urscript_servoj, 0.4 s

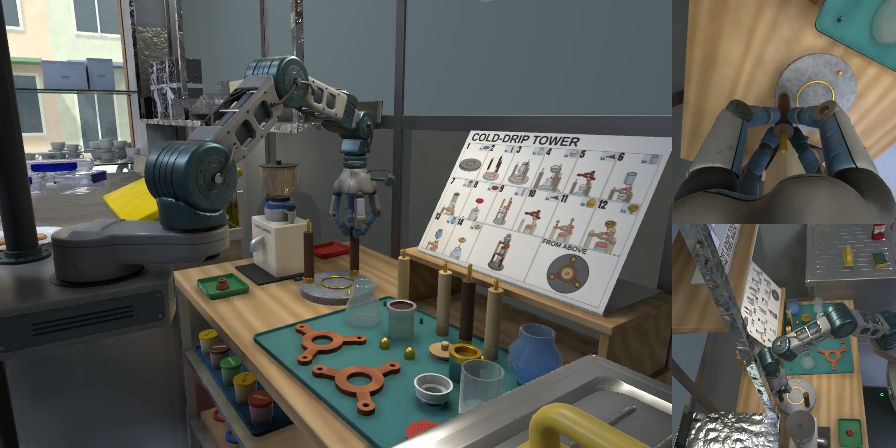R joints 29 -53 46 69 0 65 -138, 651 118 905, 0 0 -100, -95 31 0, 21, tips 0 -20 156, 19 0 157, 0 20 157, -20 0 157. Torso joints 584. Base. Camera 19 -871 1192, 49 84 -23, 86 -50 0
servoj([0.5128, -0.9313, 0.7994, 1.1985, -0.0051, 1.1418, -2.4018])
rq_move(222)
set_thumb([0.000, -0.020, 0.156])
set_index([0.019, 0.000, 0.157])
set_middle([0.000, 0.020, 0.157])
set_ring([-0.020, 0.000, 0.157])
set_torso([0.584])
set_base([0.000, 0.000, 0.0000])

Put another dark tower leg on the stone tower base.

servoj([0.4914, -0.9106, 0.7908, 1.2198, -0.0010, 1.1280, -2.1429])
rq_move(247)
set_thumb([0.000, -0.008, 0.150])
set_index([-0.001, 0.000, 0.146])
set_middle([0.000, 0.000, 0.145])
set_ring([0.000, 0.000, 0.145])
set_base([0.000, 0.000, -0.0002])
